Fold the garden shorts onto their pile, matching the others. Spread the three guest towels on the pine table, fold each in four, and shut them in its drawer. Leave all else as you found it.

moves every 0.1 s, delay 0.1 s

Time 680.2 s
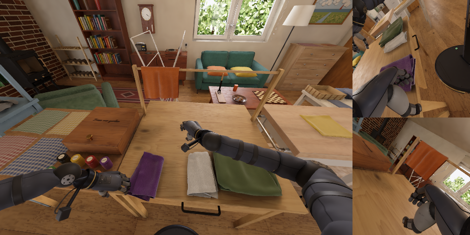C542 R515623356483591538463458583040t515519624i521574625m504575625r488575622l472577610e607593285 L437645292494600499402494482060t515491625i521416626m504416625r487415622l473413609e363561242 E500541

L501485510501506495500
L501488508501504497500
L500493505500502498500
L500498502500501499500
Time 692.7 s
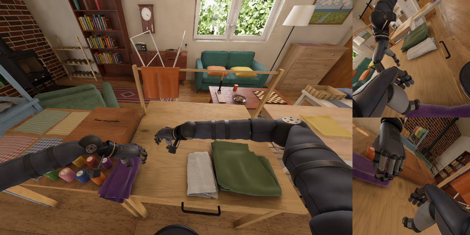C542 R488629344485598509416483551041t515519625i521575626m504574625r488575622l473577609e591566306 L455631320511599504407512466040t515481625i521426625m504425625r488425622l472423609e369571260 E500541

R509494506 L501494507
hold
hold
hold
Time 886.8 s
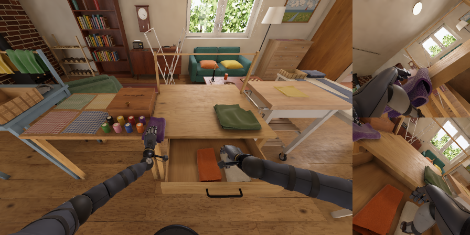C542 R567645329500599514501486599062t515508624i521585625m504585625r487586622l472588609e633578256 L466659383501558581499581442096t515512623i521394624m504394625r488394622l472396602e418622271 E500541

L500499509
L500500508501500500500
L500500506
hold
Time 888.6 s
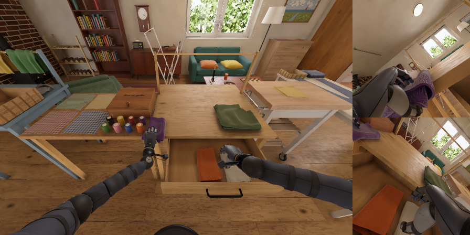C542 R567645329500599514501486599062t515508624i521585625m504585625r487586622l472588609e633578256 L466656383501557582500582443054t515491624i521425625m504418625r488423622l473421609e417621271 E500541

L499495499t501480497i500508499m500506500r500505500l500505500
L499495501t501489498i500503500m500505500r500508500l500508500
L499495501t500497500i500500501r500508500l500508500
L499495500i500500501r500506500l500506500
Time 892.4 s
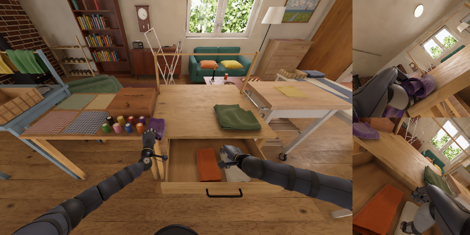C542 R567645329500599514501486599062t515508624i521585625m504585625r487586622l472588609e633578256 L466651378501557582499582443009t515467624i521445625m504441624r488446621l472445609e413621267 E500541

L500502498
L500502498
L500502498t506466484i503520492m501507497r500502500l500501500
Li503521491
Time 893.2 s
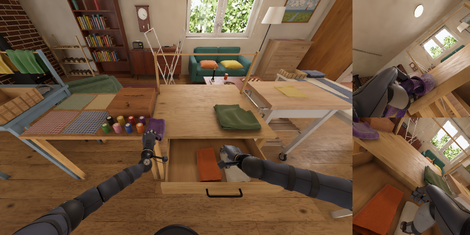C542 R567645329500599514501486599062t515508624i521585625m504585625r487586622l472588609e633578256 L466652377501557582499582443006t516466624i523446626m505444624r487448622l472448609e413622267 E500541

Lt503463482i496522490m500509496l500502500
Li496522490m500509496r500503499
Lt504462482
Li498523489
Lr501503500l500501500
Li498524489m501509496
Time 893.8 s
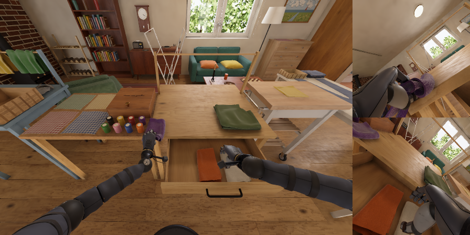C542 R567645329500599514501486599062t515508624i521585625m504585625r487586622l472588609e633578256 L466652377501557582499582443006t515466624i521446626m504445624r487450622l472450609e413622267 E500541

hold
Lr500502499
Lt504461481
L500499500499500500500m500509496
L500496499
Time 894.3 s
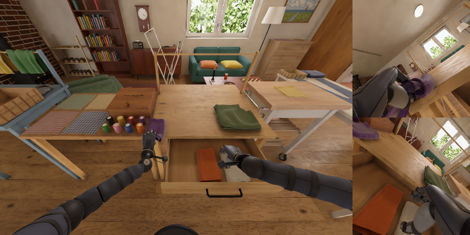C542 R567645329500599514501486599062t515508624i521585625m504585625r487586622l472588609e633578256 L466651377501557582499582443006t516467625i522446626m505445625r487451623l472450609e413622267 E500541

L500493498
L500490497499500500500
L501488496m500510496r501502499
L502488496499500500500
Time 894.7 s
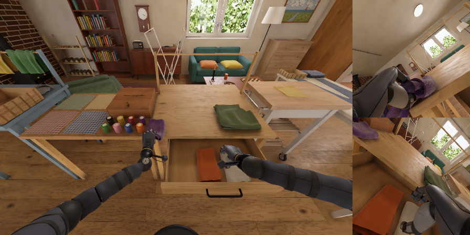C542 R567645329500599514501486599062t515508624i521585625m504585625r487586622l472588609e633578256 L466647376501558581499581442006t516467625i522446626m504445625r487451622l472450609e411621266 E500541

L501488495498500500500
L501487495498500500500i497524489
L502487495498500500500
L503487494498500500500t504460481
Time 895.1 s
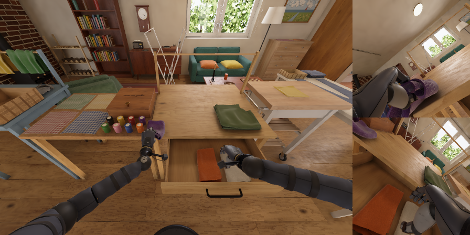C542 R567645329500599514501486599062t515508624i521585625m504585625r487586622l472588609e633578256 L467642374501560580499580440006t515467625i521446626m504446625r488451622l472450609e409620265 E500541

L503486493498500500500e494496501
L504485493498500500500i498524489e493495502
L504485493498500500500m501510495
L504486492498500500500i498525488
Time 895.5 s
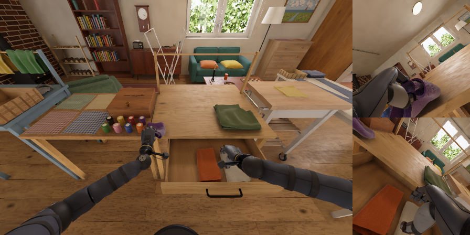C542 R567645329500599514501486599062t515508624i521585625m504585625r487586622l472588609e633578256 L469636370501563578499578437006t515467625i521446627m504446625r488451622l472450609e406619265 E500541

L504487492498500500500t505459480
L503490494
L502494497499500500500
hold
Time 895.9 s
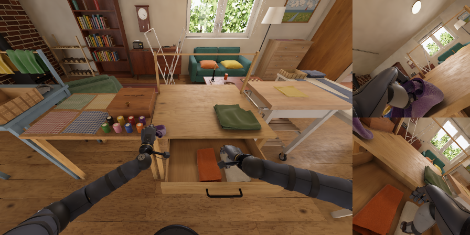C542 R567645329500599514501486599062t515508624i521585625m504585625r487586622l472588609e633578256 L470632368501564577499577436006t515467625i521446626m504446625r488451622l472450609e405618265 E500541

hold
hold
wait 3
R501500498501500500500 L500494496
R502499495503500500500 L500488491499500500500
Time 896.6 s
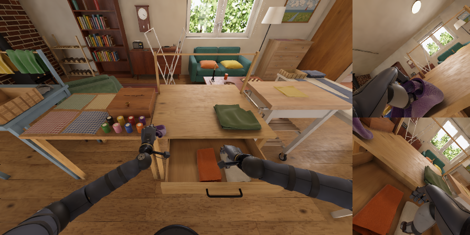C542 R567645329500599514501486599062t515508624i521585625m504585625r487586622l472588609e633578256 L470631368501564577499577436006t515467625i521446626m504446625r488451622l472450609e405618265 E500541

R503498492504500500500 L502482486498500500500
R503498490504500500500 L504478484497500500500
R503499489504500500500 L506478485e496496504
R504499489504500500500 L508481487498500500500
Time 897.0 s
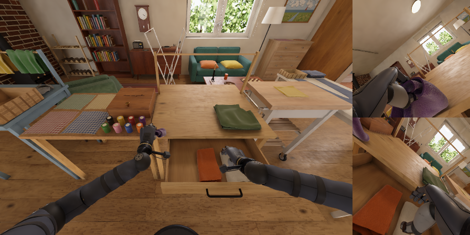C542 R568644326500598520501480598062t515508624i521585625m504585625r487586622l472588609e634577252 L471623362501566575499575434006t515467625i521446626m504446625r488451622l472450609e403617265 E500541

R504499489505500500500 L510485490497500500500
R503500488505500500500 L512487493497500500500
R504500487505500500500 L514492496498500500500
R504500487506500500500 L516496498498500500500
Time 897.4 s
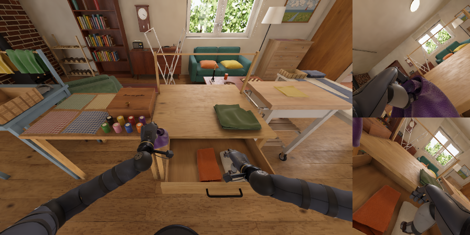C542 R570644321501596527501473596062t515508624i521585625m504585625r487586622l472588609e636575247 L476617357501569572499572431006t515467625i521446626m504446625r488451622l472450609e406617268 E500541

R503500486507500500500 L519498500497500500500
R503501485507500500500 L523498500497500500500
R504501485507500500500 L526499501497500500500i498525489e523503513
R503501485507500500500 L528499501e524502513
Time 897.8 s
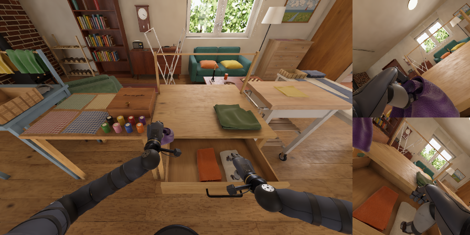C542 R571644315501593537501463593062t515508624i521585625m504585625r487586622l472588609e637573242 L485616357500572570499570428006t515467625i521447626m504446625r488451622l472450609e415619272 E500541

R502501485507500500500 L527499502498500500500
R502501486507500500500 L526500502497500500500
R502501487506500500500 L525500504497500500500
R502501488505500500500 L524502505497500500500
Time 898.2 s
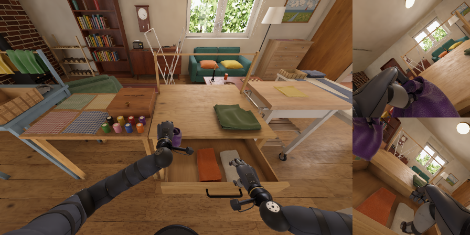C542 R572644309501588547501453588062t515508624i521585625m504585625r487586622l472588609e638573239 L497616358500574567499567426006t515468625i521448626m504446625r488452622l472450609e426621277 E500541

R502501489505500500500 L523504506496500500500
R501502489505500500500 L522506507496500500500e520498510
R501503489505500500500 L520508508497501500500
R500503490505500500500 L518510509497501499500
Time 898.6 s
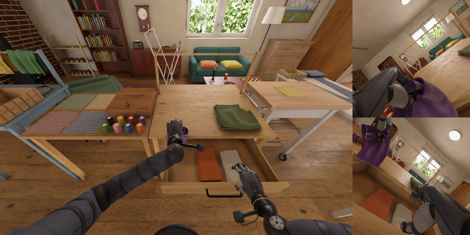C542 R573644304501584554501446584062t515508624i521585625m504585625r487586622l472588609e637574237 L507619361500578563499563422006t515468625i521448626m504446625r488452622l472450609e436620281 E500541

R500502492505500500500 L515511509497500499500
R500502493504500500500 L511511509497500500500
R500502493503500500500 L508513510497500500500
R500502494503500500500 L506515511497500500500
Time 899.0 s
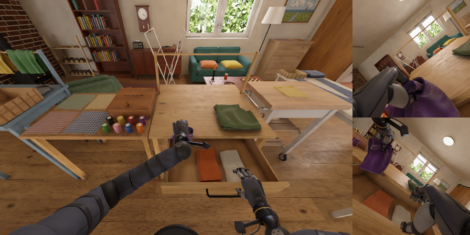C542 R573645301501581559501441581062t515508624i521585625m504585625r487586622l472588609e637576237 L513624365501580560499560420006t515468625i521448626m504446625r488452622l472450609e442620282 E500541

R499503495 L505516511497500500500
R499503495502500500500 L505516511497500500500
R500502496502500500500 L503517510497500500500
R500501497502500500500 L502516509497500500500e504497504
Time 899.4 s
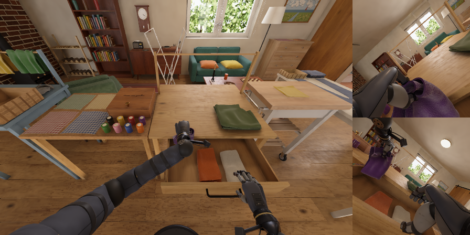C542 R573646299501578562501438578062t515508624i521585625m504585625r487586622l472588609e637577236 L516631370500583556499556417006t515468625i521448626m504446625r488452622l472450609e445619283 E500541

R500501498 L501515509497500500500e503496505
R500501498501500500500 L500514508497500500500
L500514507497500500500
R500501499501500500500 L500513506497500499500
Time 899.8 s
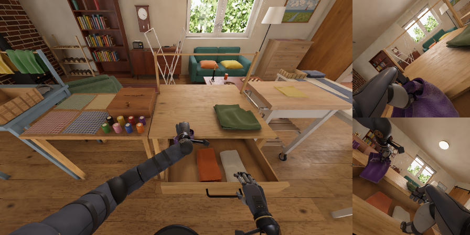C542 R573647298501577564501436577062t515508624i521585625m504585625r487586622l472588609e636578236 L516638373500585552499552415006t515468625i521448626m504446625r488452622l472450609e447618284 E500541

L500510504
L499507502499500500500
L499503501
L500501500499500500500
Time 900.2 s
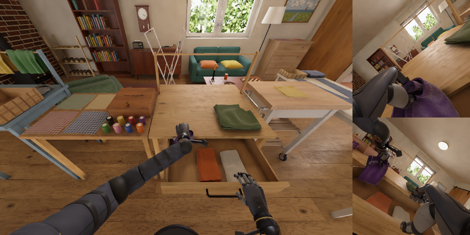C542 R573647298501577564501436577062t515508624i521585625m504585625r487586622l472588609e636579236 L516642375500586550499550414006t515468625i521448626m504446625r488452622l472450609e448618284 E500541

hold
hold
hold
hold
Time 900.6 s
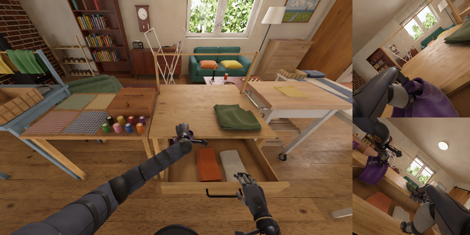C542 R573647298501577564501436577062t515508624i521585625m504585625r487586622l472588609e636579236 L516643375501587550499550413006t515468625i521448626m504446625r488452622l472450609e448618284 E500541

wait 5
L500503500
L500506500
L500510499
L500512497
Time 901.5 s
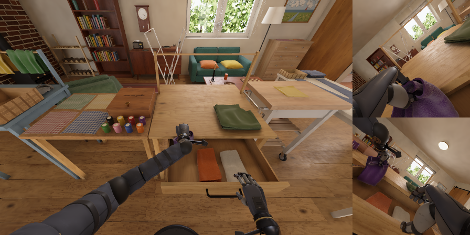C542 R573647298501577564501436577062t515508624i521585625m504585625r487586622l472588609e636579236 L516644375501587550499550413006t515468625i521448626m504446625r488452622l472450609e448619284 E500541

L500512496
L500510496
L500508492498500500500
L499507486497500500500
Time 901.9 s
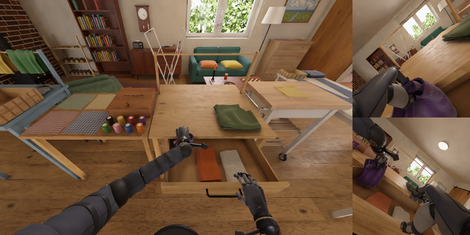C542 R573647298501577564501436577062t515508624i521585625m504585625r487586622l472588609e636579236 L516649373501587550499550413006t515468625i521448626m504446625r488452622l472450609e448620282 E500541

L499506482497500500500m500510496e493505493
L500506480497500500500e494505493
L500506481496500500500
L500508482495500500500t505457479
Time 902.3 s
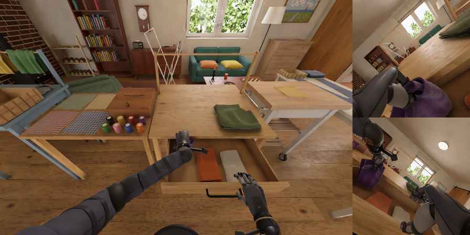C542 R573647298501577564501436577062t515508624i521585625m504585625r487586622l472588609e636579236 L516652365501589546499546411006t515468626i521448626m504447625r488452622l472450609e446623278 E500541

L500509484495500500500
L500510484495500500500
L500510485494500500500
L500510485494500500500
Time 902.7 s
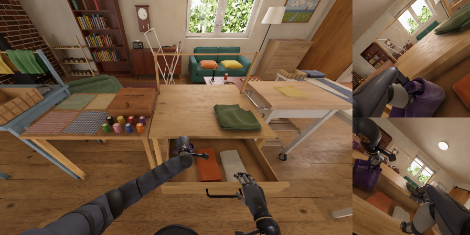C542 R573647298501577564501436577062t515508624i521585625m504585625r487586622l472588609e636579236 L516656358501592539499539408006t515468626i521448626m503447625r488452622l472450609e445625274 E500541

L500511486495500500500
L500511486495500500500
L500512486495500500500
L500513486495500500500e498502496
